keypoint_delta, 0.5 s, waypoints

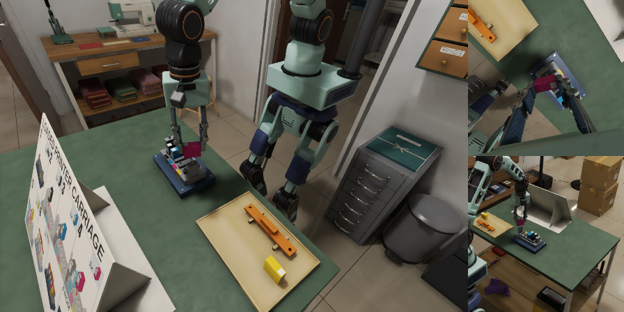R -98 370 478, -1 100 0, -97 -1 -24, 44. Base. Camera 530, 2 65 76, 100 -4 0

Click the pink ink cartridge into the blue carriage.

R463500540480499518518500483 B500500500
